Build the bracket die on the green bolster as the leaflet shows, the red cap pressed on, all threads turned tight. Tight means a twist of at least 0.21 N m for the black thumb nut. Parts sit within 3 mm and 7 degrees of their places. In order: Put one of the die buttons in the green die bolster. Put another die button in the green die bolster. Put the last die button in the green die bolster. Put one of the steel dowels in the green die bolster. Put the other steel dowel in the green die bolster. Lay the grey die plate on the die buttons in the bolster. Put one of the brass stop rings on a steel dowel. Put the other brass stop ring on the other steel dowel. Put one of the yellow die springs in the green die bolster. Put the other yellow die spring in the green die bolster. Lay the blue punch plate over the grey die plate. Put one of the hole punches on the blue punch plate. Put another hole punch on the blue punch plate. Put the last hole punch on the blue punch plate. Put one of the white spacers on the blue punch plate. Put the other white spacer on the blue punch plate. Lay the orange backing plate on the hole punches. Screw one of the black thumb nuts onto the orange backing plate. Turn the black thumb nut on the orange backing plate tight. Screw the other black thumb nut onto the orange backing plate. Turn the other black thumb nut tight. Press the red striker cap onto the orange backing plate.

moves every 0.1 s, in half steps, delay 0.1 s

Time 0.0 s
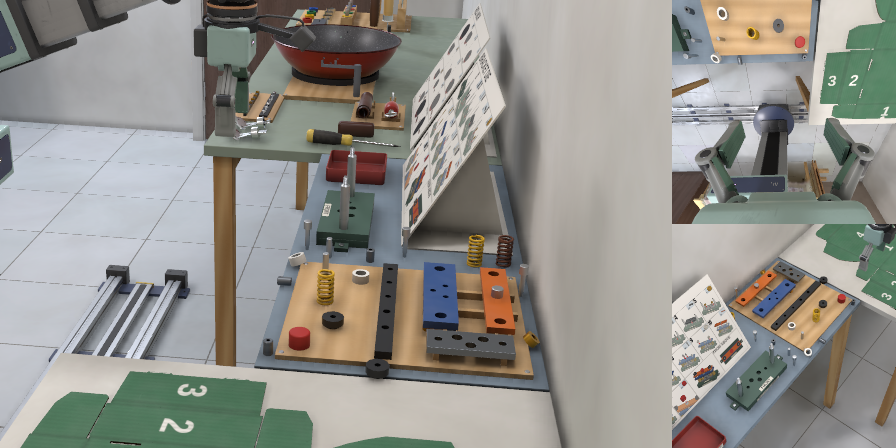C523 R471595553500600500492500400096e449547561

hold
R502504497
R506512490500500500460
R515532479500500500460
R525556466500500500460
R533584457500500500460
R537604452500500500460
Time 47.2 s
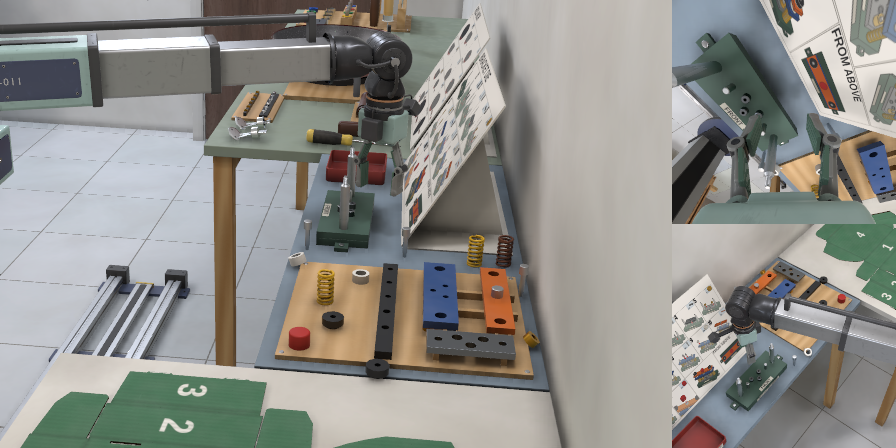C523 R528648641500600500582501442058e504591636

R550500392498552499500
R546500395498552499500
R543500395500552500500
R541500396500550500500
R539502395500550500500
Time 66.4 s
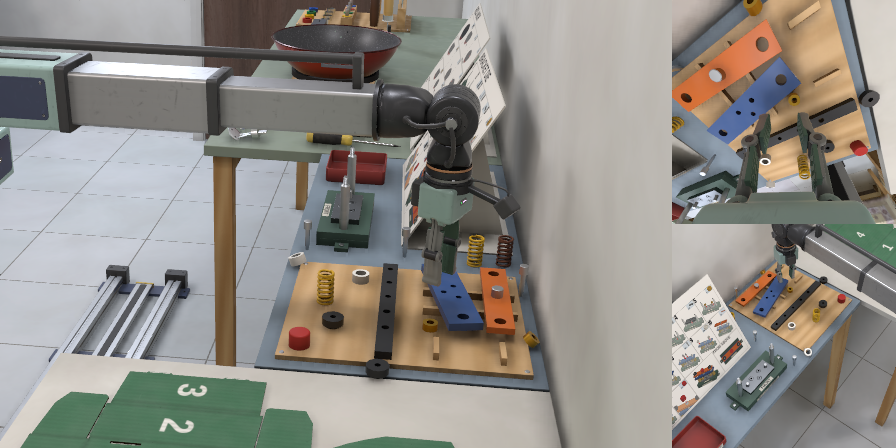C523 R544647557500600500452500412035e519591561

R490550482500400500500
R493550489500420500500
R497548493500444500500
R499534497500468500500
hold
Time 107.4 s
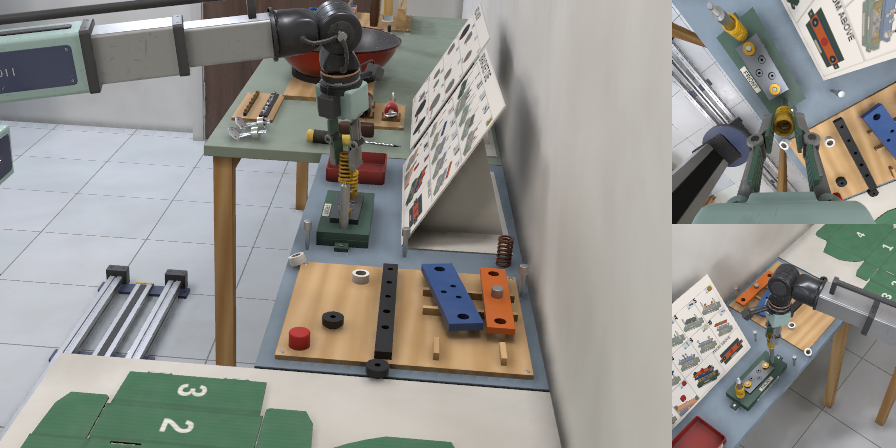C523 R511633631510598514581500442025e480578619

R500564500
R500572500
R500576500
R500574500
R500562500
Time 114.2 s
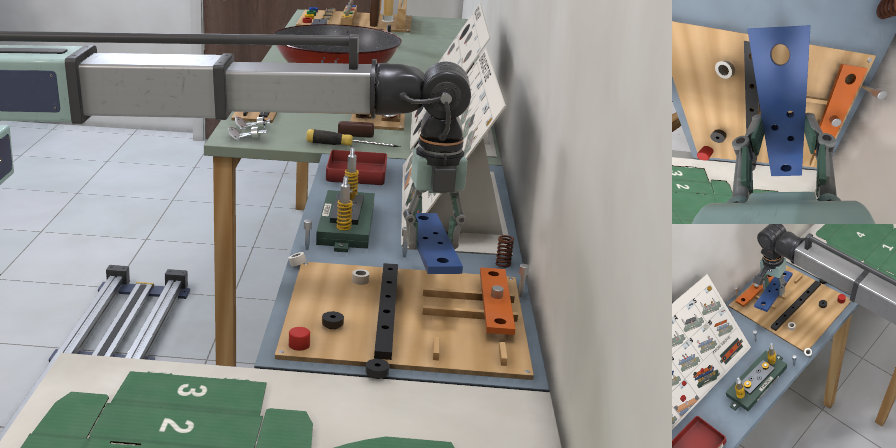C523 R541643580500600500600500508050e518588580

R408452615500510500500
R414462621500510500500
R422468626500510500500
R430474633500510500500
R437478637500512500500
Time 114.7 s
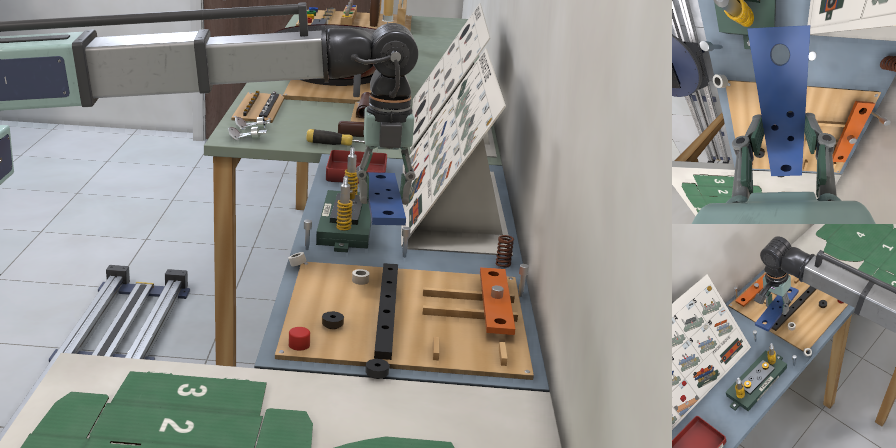C523 R524635602500600499600500501050e501581600

R446480641500512500500
R454484643502510501500
R464488647502508501500
R472492648502508501500
R484496640501508498500
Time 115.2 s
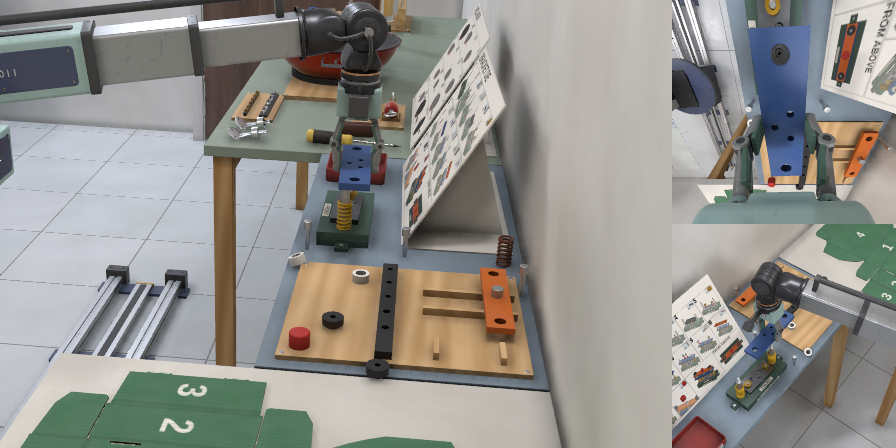C523 R514633630500600499600500494050e491578623

R492500627
R498508591
R500516557502502501500
R500514526
hold
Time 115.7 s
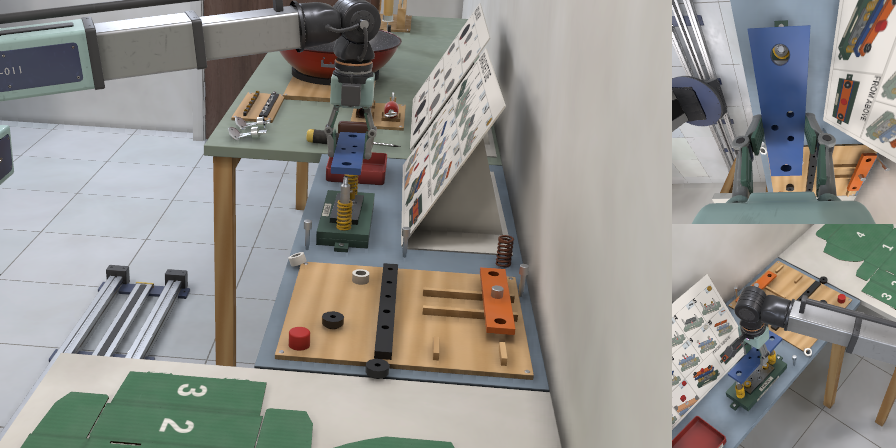C523 R513635650500600500600500491050e489580643

R501498503500500500500
hold
R498494499
hold
hold
hold
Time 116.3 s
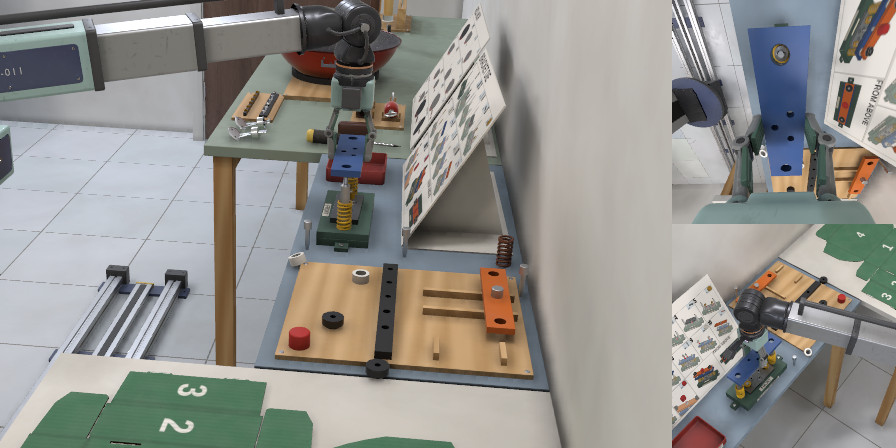C523 R513636651500600500600500491050e489581644

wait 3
R498500499
R498508499
R500518500
R500522500
R499526502
R497526501
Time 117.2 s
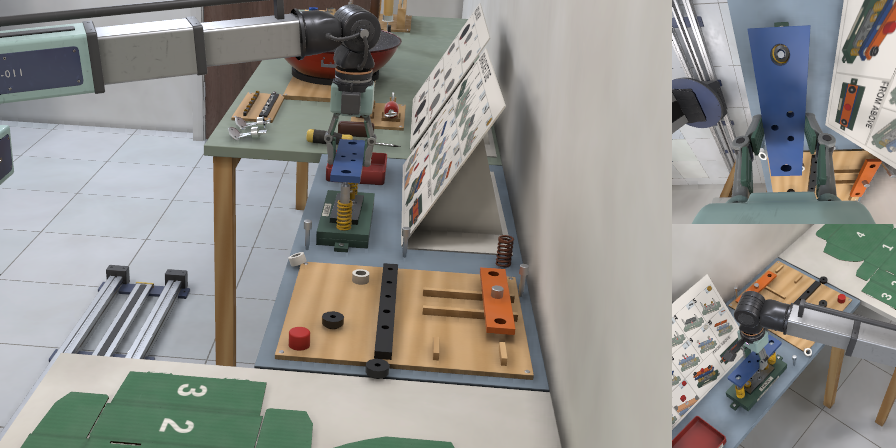C523 R513639651500600500600500491050e489584644

R497532501
R500538500
R500536500
R500528500
R498516499
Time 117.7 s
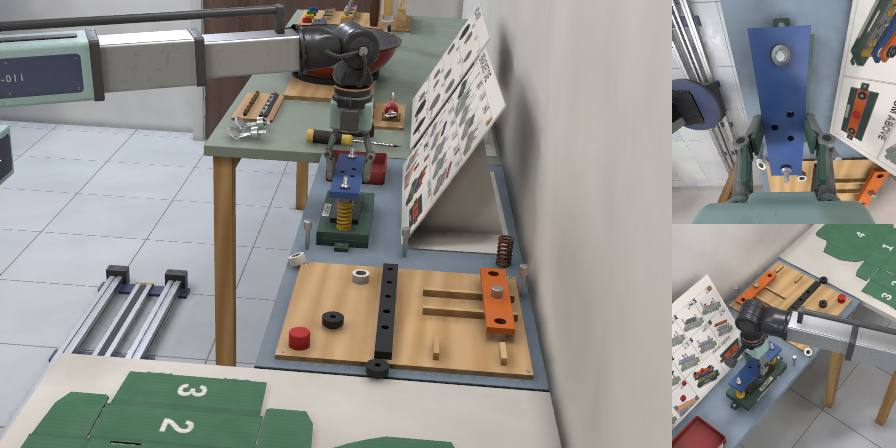C523 R513646651500600500600500491050e489590644

R498506499
hold
hold
R500500500500502500510
R500500500500502500507
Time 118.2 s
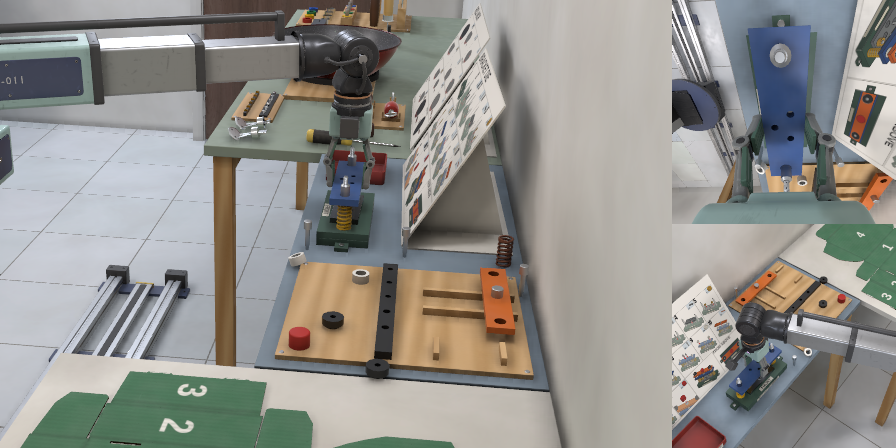C523 R513649651500600500600500491050e489592644

hold
hold
hold
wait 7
R500488500
R500472500
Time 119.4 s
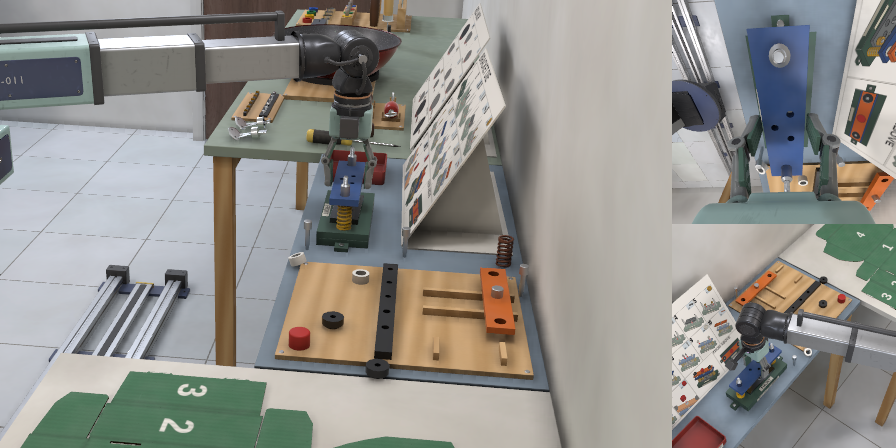C523 R513649651500600500599500490057e489593644

R500444500
R503420499
R512416488501504498500
R526424474501512498470
R551446447500524496500
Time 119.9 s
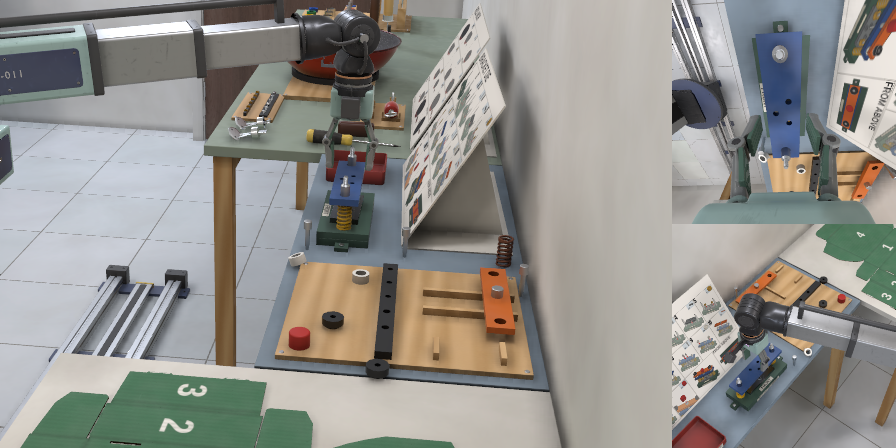C523 R513639651500600500599500490057e489583644

R575464424500538493500
R597478404500554488500
R606484394502566485500
R611492388504576482500
R613496386505582480500
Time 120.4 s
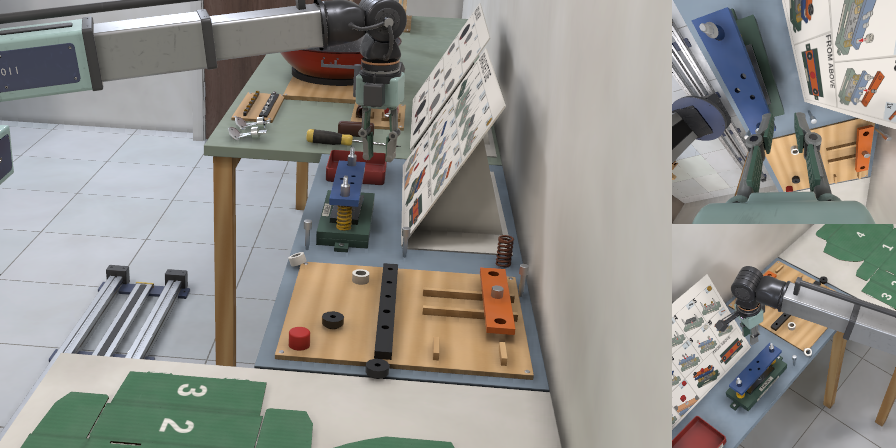C523 R527631637505600500593495464027e500577632

R613502386508586479500
R613504386511588479500
R613508386514588478500
R613512386515586479500
R613518386515582479500
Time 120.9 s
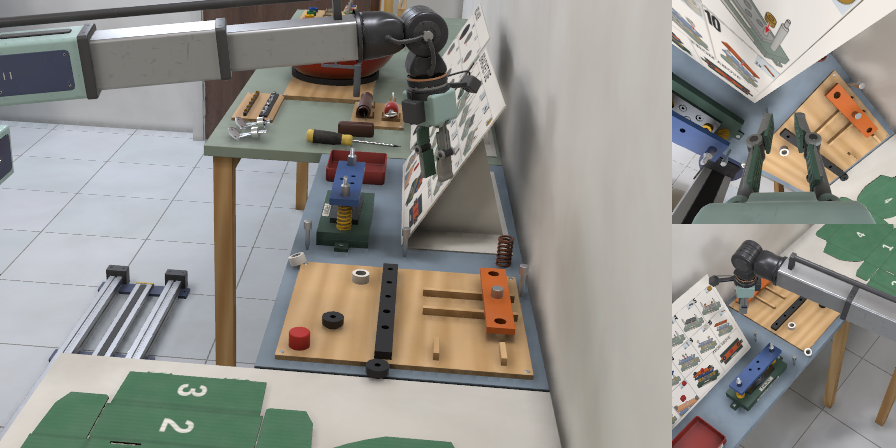C523 R550631615518598499557488419027e514577613

R611526388517578480500
R609536388517572480500
R602546396518564483500
R582560417516550486500
R559572438511536490500
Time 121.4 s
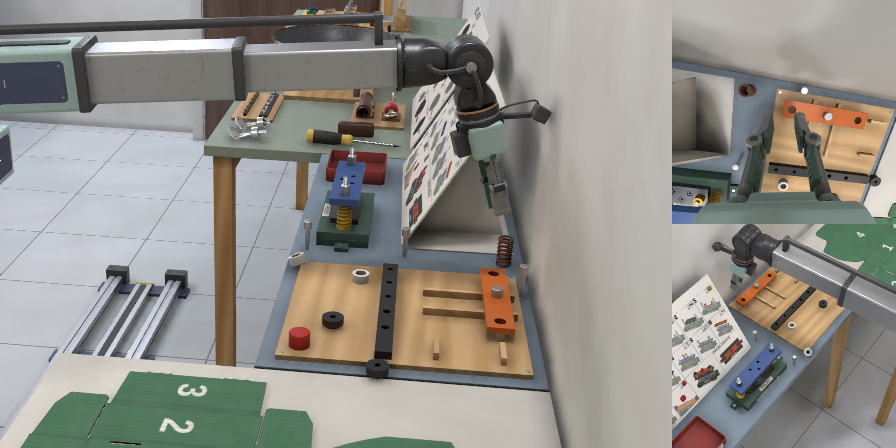C523 R572636593530595497508495400027e529583595

R533570466506522494500
R515556483
R506536494
hold
hold
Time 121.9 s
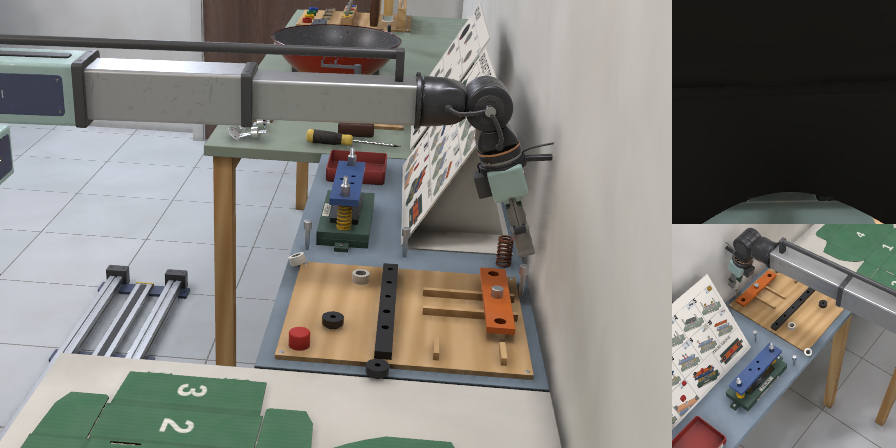C523 R579648585534594497491500400027e535595588

hold
hold
R500506500
R499514497
R499526497
R499534497
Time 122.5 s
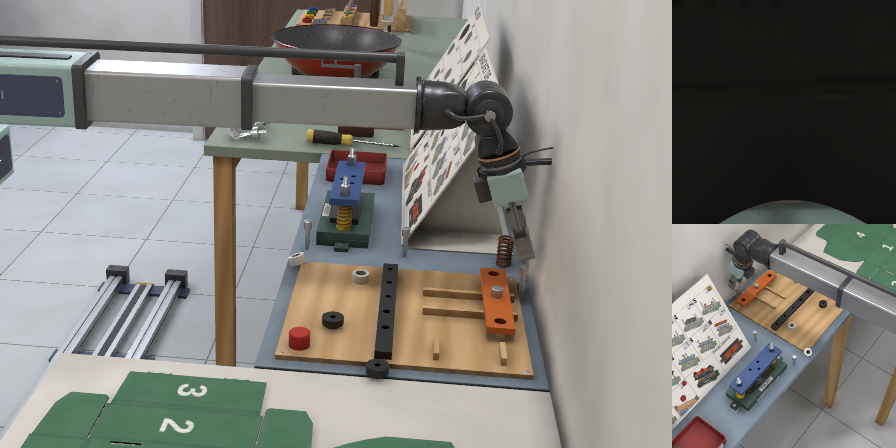C523 R579650585534594497491500400027e535596588

R498534499
R500528500
R500518500
hold
R500506500
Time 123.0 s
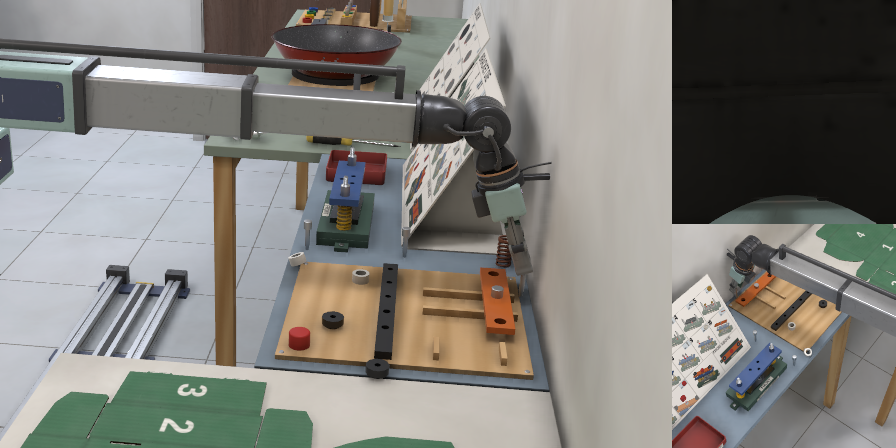C523 R579655585534594497491500400027e535601588

hold
R500502500500500500473
hold
hold
hold
hold
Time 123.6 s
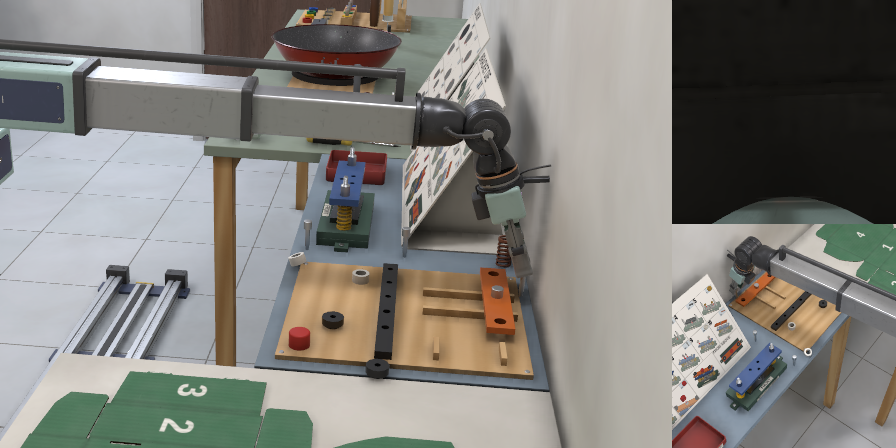C523 R579656585534594497491500400027e535602588

hold
hold
hold
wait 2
R500486500
R499470502
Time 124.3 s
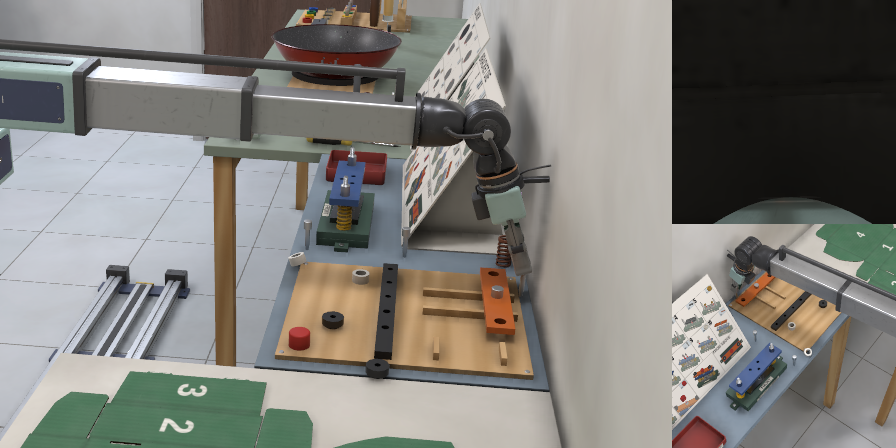C523 R579656585534594497491500400012e535602588

R495440504
R488418512
R467406531
R440412555
R418426576
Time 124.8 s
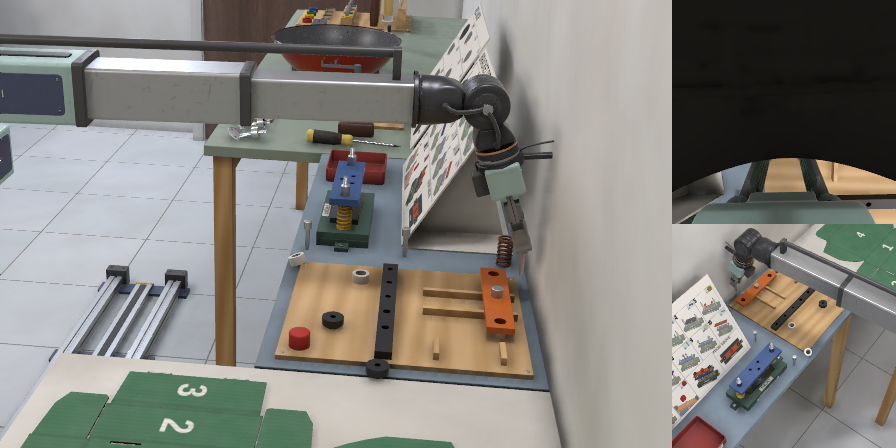C523 R578645587534594497491500400012e533592589

R405442589
R398454597
R394466599
R393472601
R393478601
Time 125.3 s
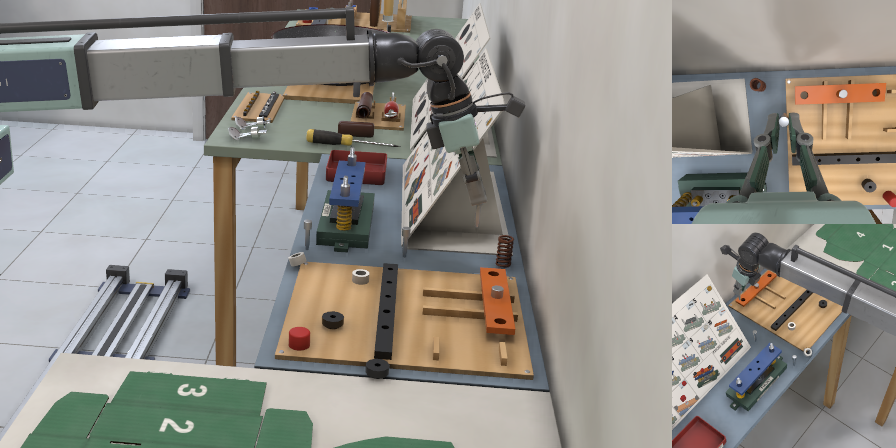C523 R560633603534594497491500400012e516582604

R393482601
R392488603
R392490603
R392492603
R392496603
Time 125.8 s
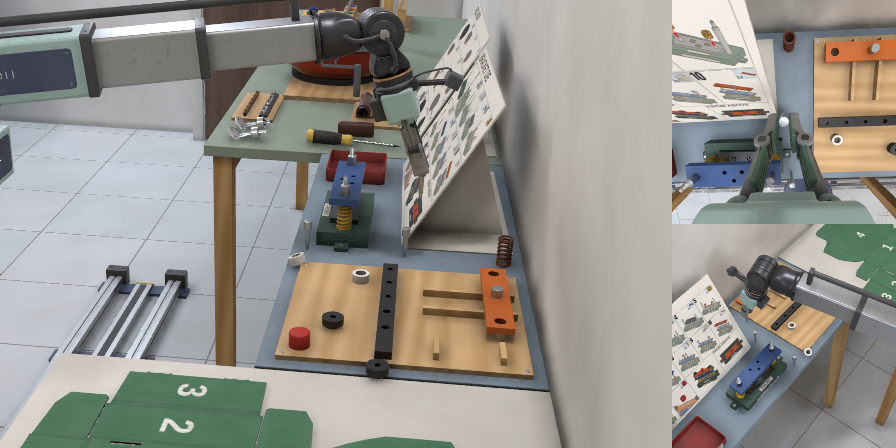C523 R539630623534594496491500400012e495579621

R393498601
R400502593
R412508582
R435516559
R461522537
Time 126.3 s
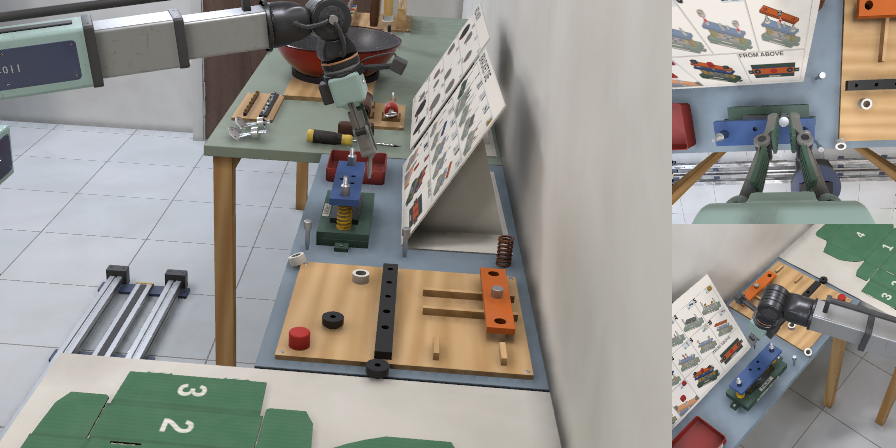C523 R518629642534594496491500400012e475579637

R482518517
R493512507
hold
hold
hold
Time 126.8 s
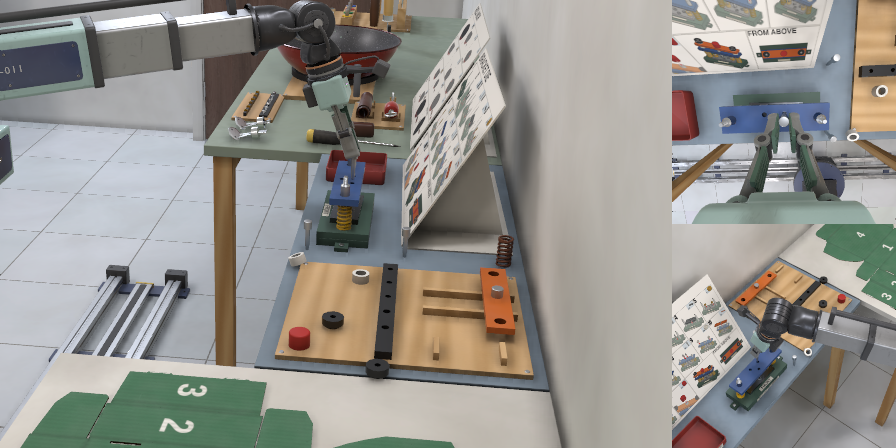C523 R513633647534594497491500400012e470581641

R498506499
R498512499
R498520499
R498526499
R498530499
R498532499
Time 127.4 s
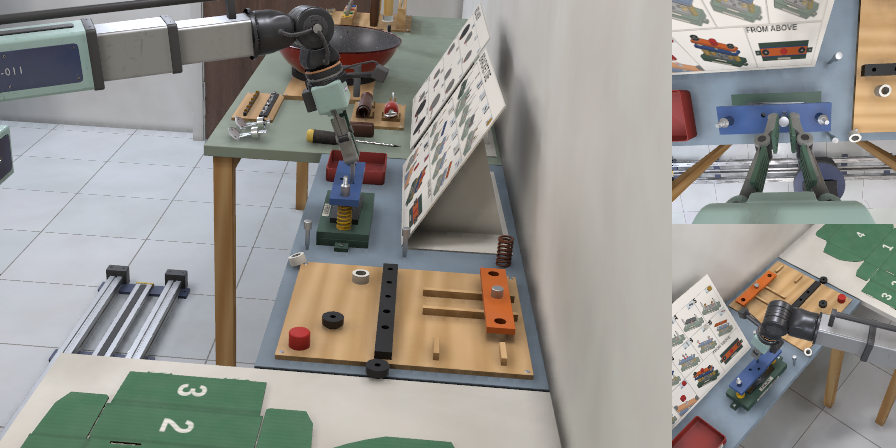C523 R513635647534594497491500400012e470584641

R500534500
R500536500
R500534500
R500530500
hold
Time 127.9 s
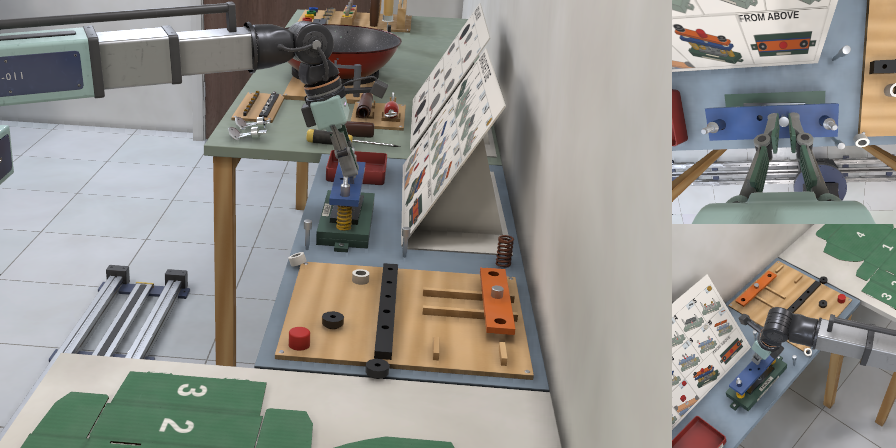C523 R513642647534594497491500400012e470589641

hold
hold
hold
R500502500500500500510
R500502500500500500509
hold
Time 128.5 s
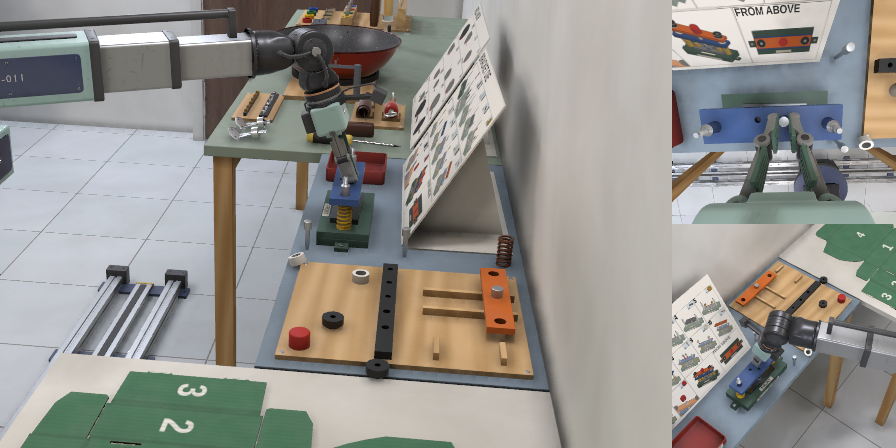C523 R513644647534594497491500400012e470591641

hold
hold
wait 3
R500488500
R500474500
R500448500
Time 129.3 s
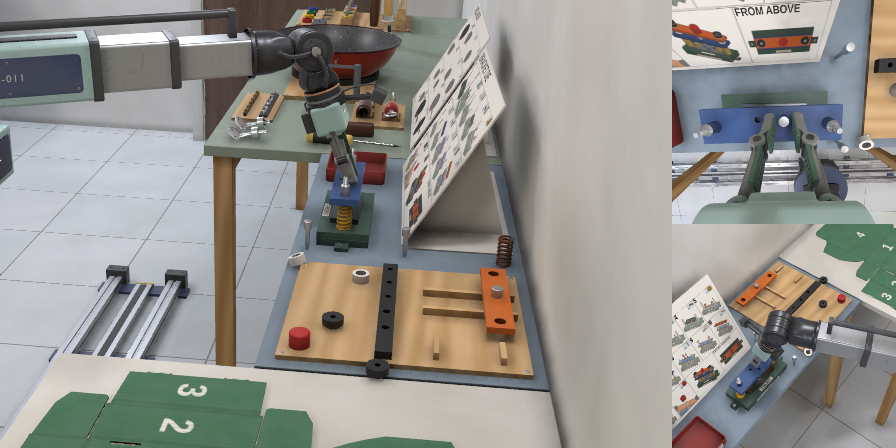C523 R513644647534594497491500400021e470591641

R498430499
R492430490501498503500
R483446478499496506506
R471476456499490513500
R457502436498484522500
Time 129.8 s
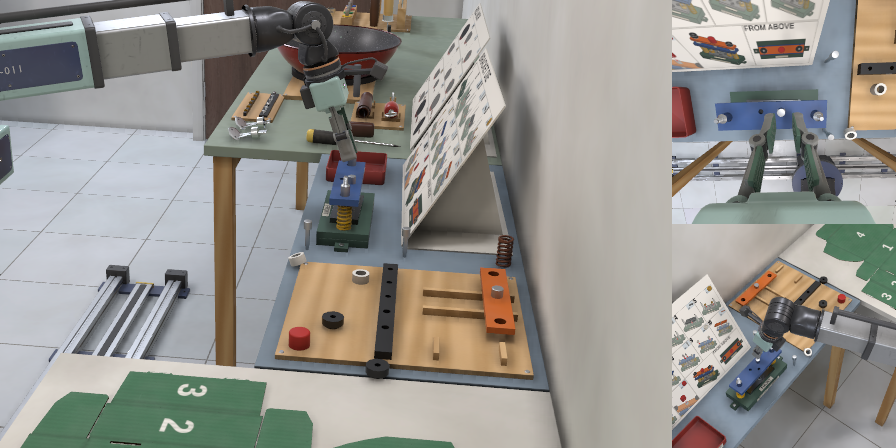C523 R511632645532595497492499400021e470582640

R447520425498478529500
R443532420498476534500
R443540420499474537500
R445550421500474535500
R452560433500478531500
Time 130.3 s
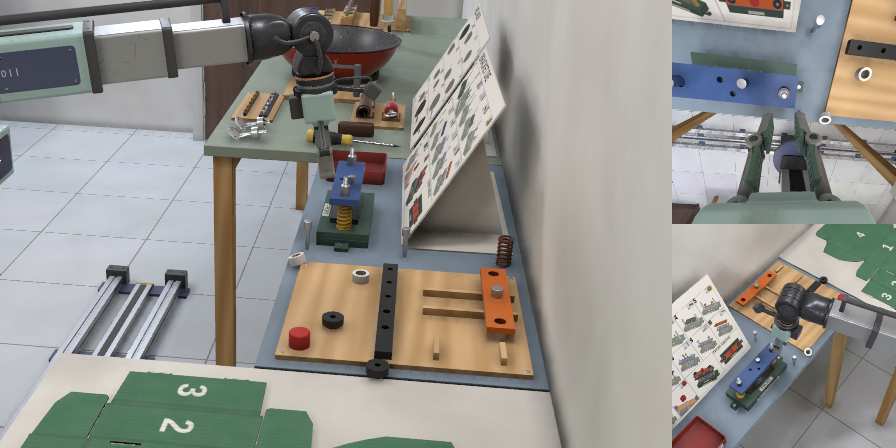C523 R502637630513599499507498400027e470582627

R463568449501482524500
R477564469
R488552485
R496532495
hold
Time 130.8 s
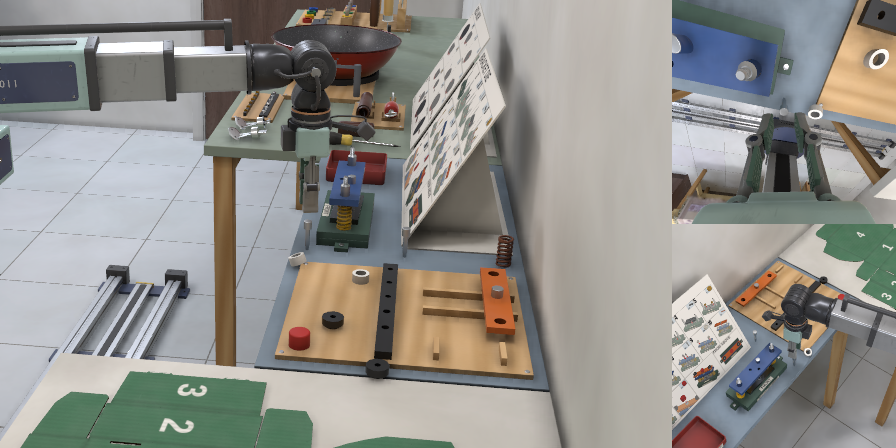C523 R496648622500600500517500401027e471592618

hold
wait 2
R500506500
R500514500
R499526502
R499534502
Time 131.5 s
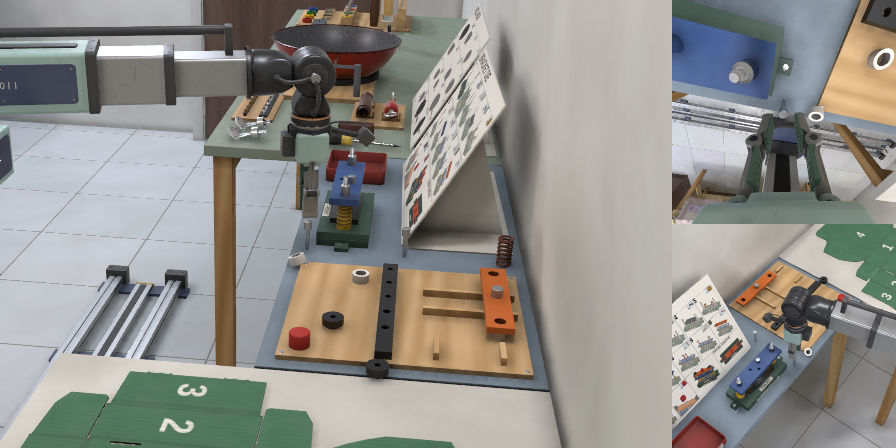C523 R496650622500600500517500401027e471594618

R500534500
R500530500
hold
R500510500
hold
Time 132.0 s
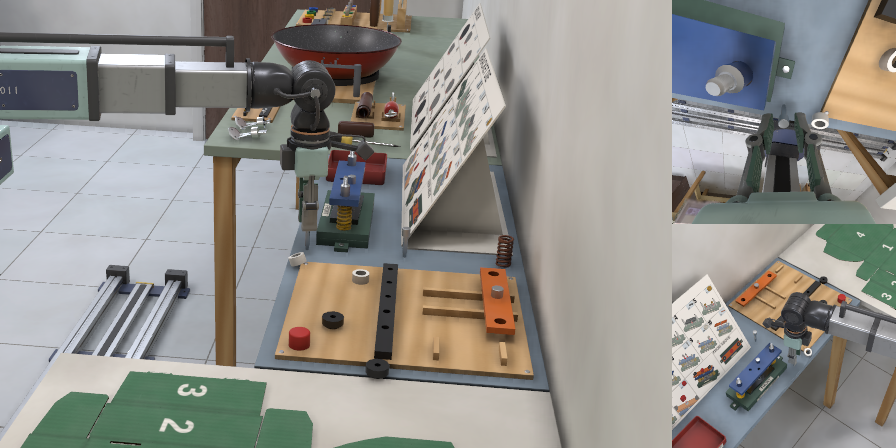C523 R496656622500600500517500401027e471599618

hold
R500502500500500500473
hold
hold
hold
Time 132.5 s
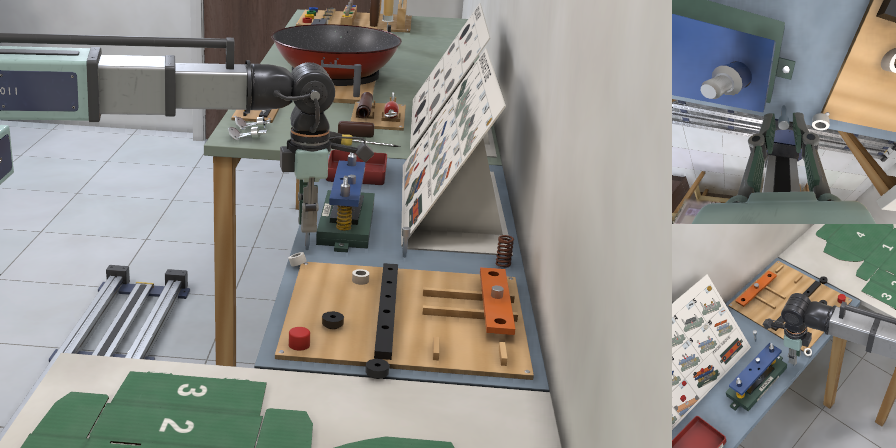C523 R496657622500600500517500401014e471599618

hold
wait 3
R500486500
R502470501
R502436504
R505408510
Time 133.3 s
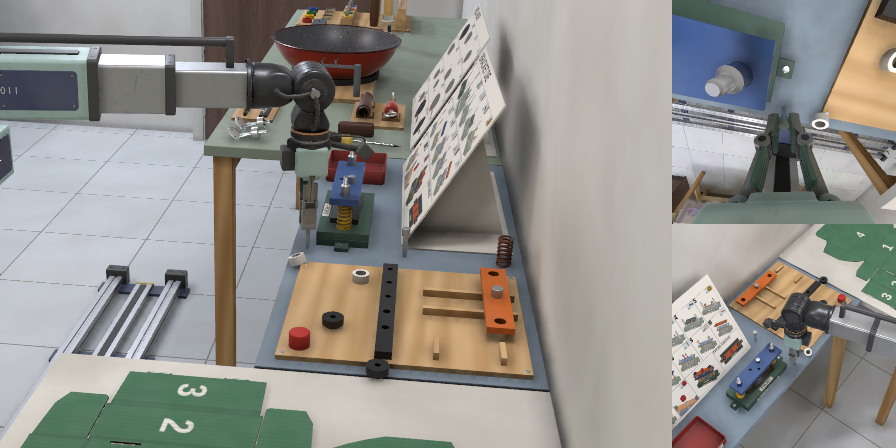C523 R496655622500600500517500401012e471598618

R515388528
R529382548
R545394575
R558412597
R567440612
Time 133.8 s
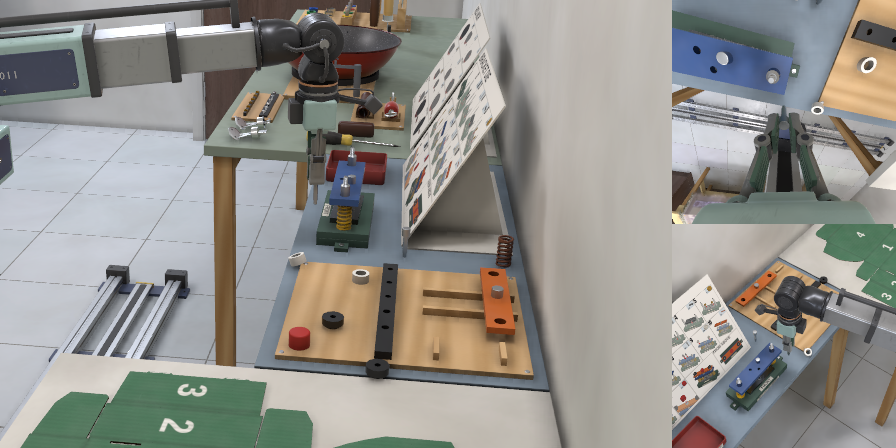C523 R499636628500600500517500401012e475581624

R572464620
R570492616
R561512603
R542530573
R526536542
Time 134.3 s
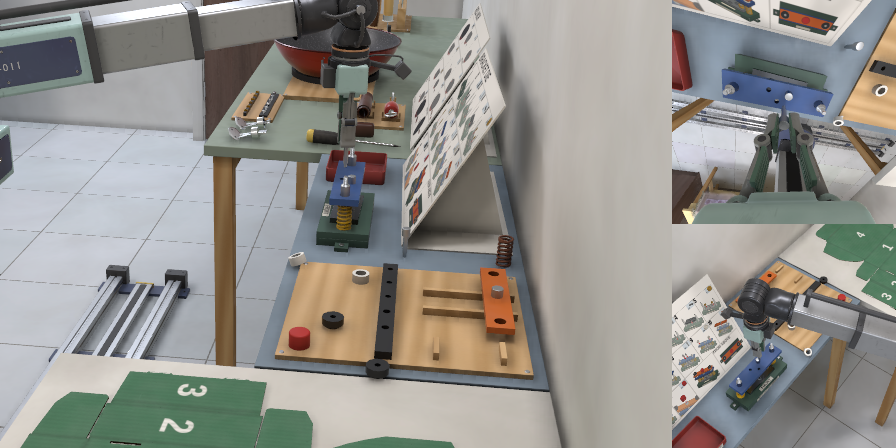C523 R512629650500600500517500401012e489575643

R510528518
hold
hold
R500502500
hold
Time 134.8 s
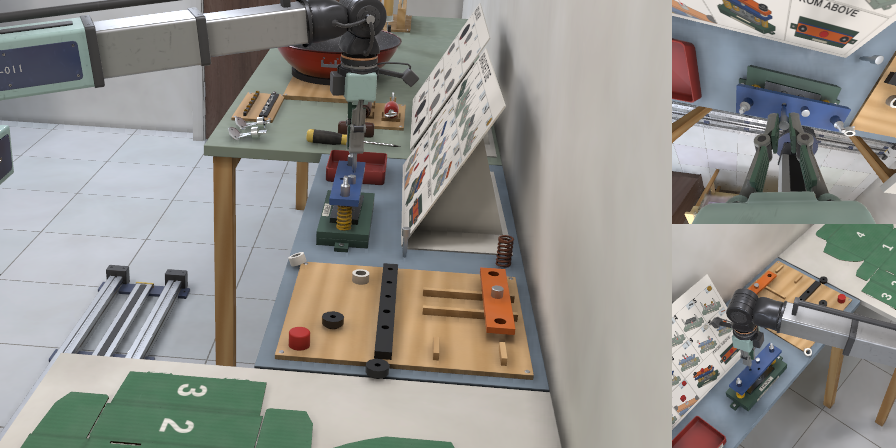C523 R515633656500600500517500401012e492579648

hold
R498506499
R498512499
R498520499
R498526499
R500530500
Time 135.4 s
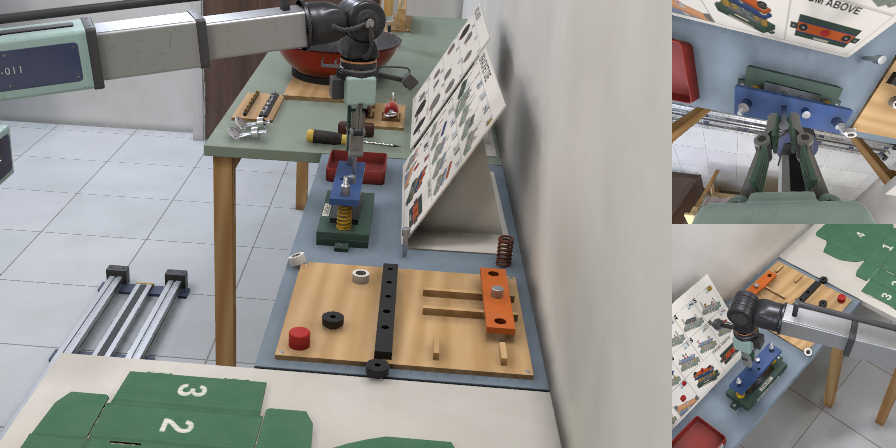C523 R515635655500600500517500401012e491580648

R500532500
R500534500
R500536500
R500534500
R500530500
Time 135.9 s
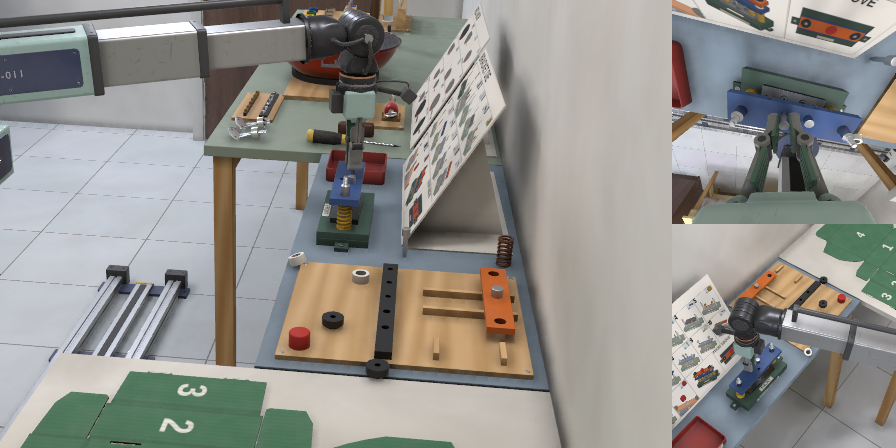C523 R515642655500600500517500401012e491586648

hold
hold
hold
hold
R500502500500500500510
R500502500500500500508
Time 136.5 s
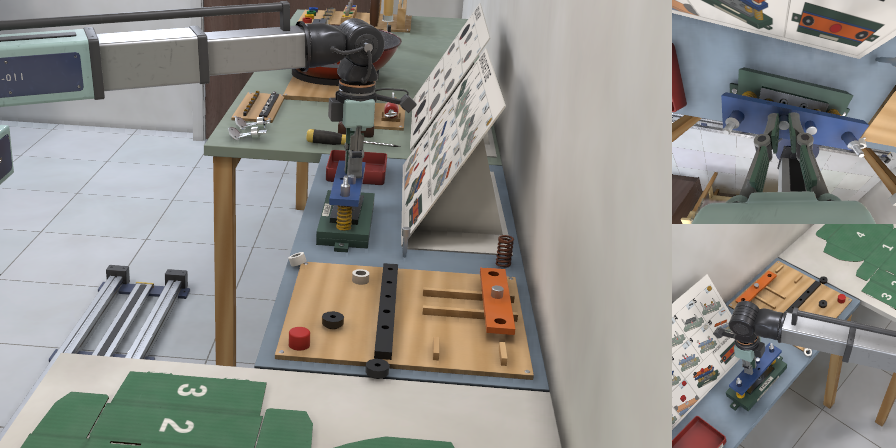C523 R515645655500600500517500401012e491589648

hold
hold
hold
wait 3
R500488500
R501474498
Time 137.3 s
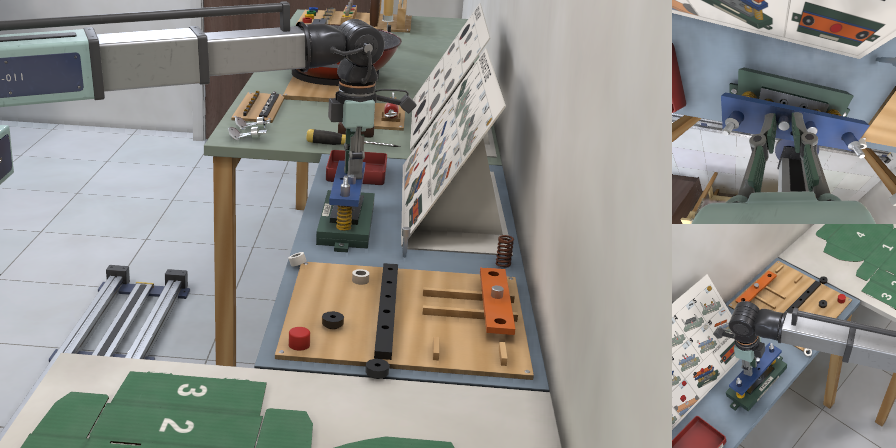C523 R515645655500600500517500401020e491589648

R501450498
R505434491500500500506
R516434470
R530446443
R547466416
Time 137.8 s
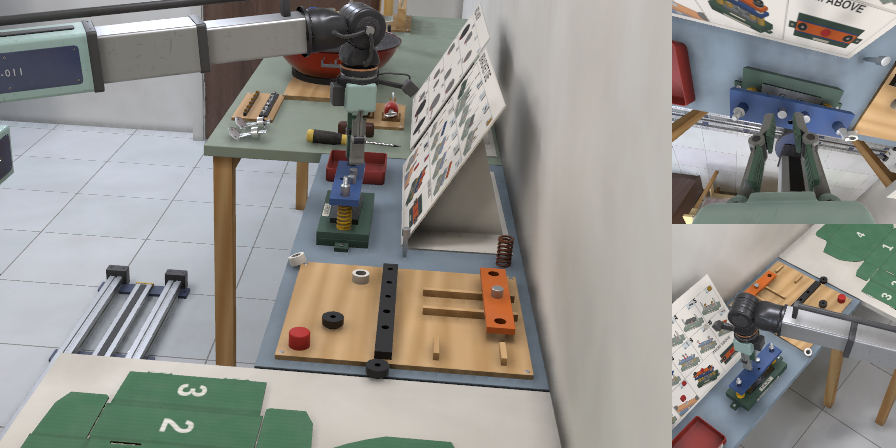C523 R516636654500600500517500401027e492582646

R559484397
R563500386
R565516383
R563534386
R559552393
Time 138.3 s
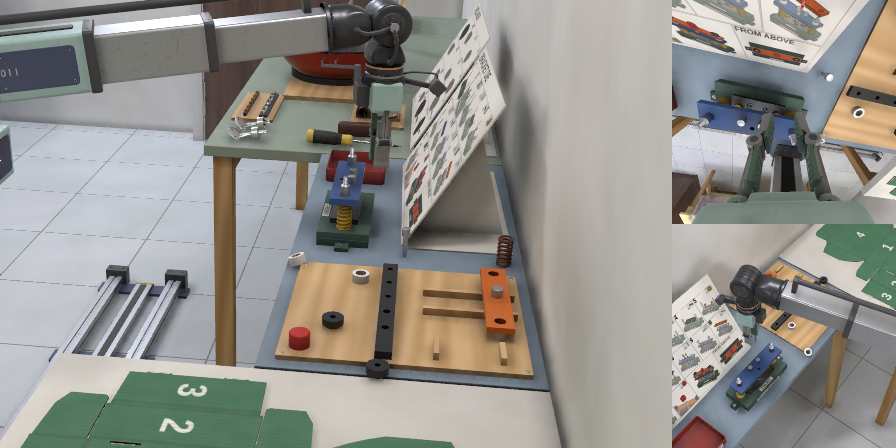C523 R526633635500600500517500401026e502578630

R548570410
R536580433
R522574460
R510558480
R504534493
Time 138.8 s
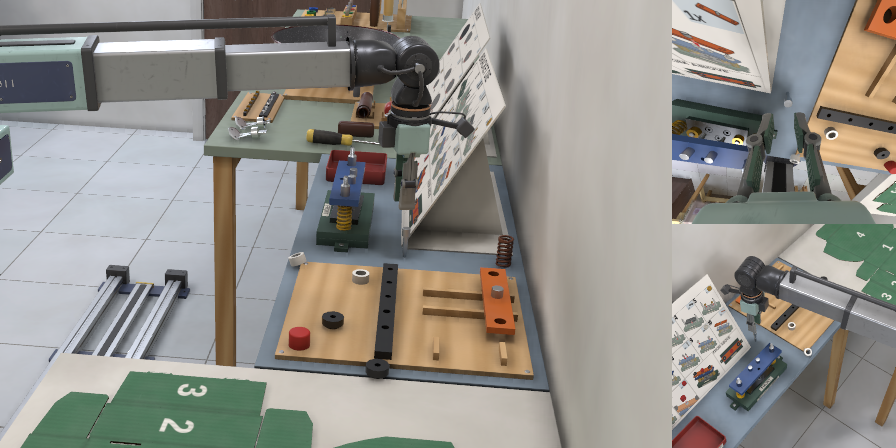C523 R536645619500600500517500401026e511589616

hold
R500506500
hold
hold
R500506500
R500512500
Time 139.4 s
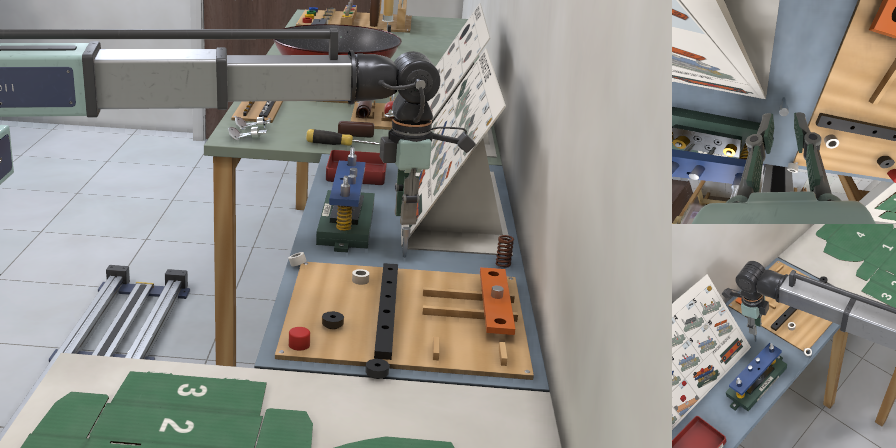C523 R536650618500600500517500401026e511593615

R500526500
R500534500
R500534500
R500528500
R500518500
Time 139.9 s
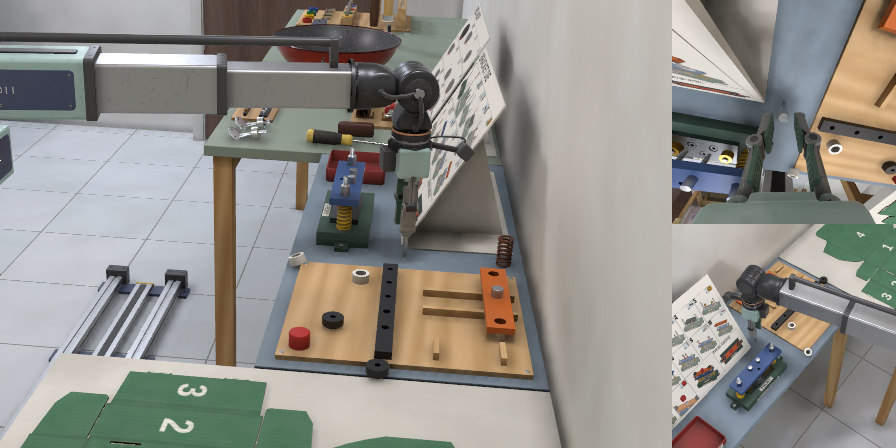C523 R536654618500600500517500401026e511597615

R500510500
R500506500
hold
R500502500500500500473
hold
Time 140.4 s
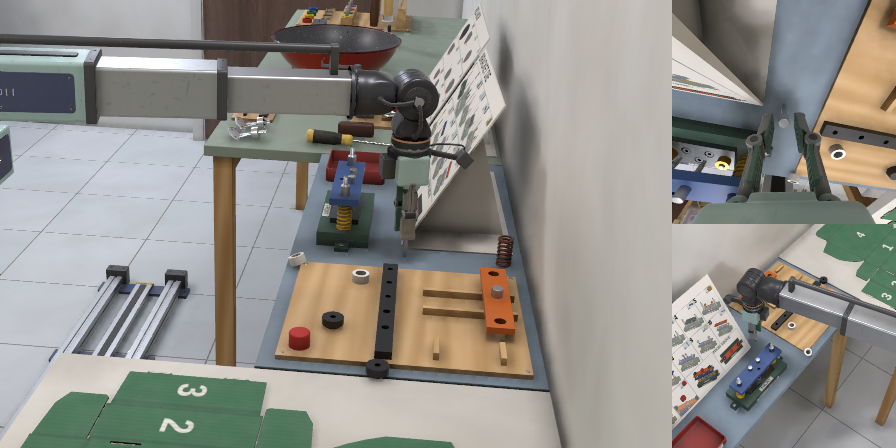C523 R536657618500600500517500401026e511599615

hold
hold
hold
hold
R500486500
R502470501
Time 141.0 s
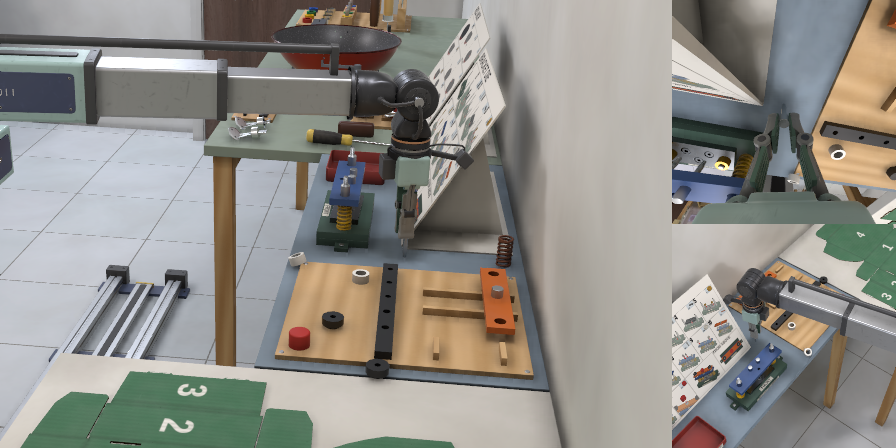C523 R536657618500600500517500401012e511599615

R501440506500502500500
R502414515500504500500
R504398540500508500500
R504392566500512500500
R495402591500516500500
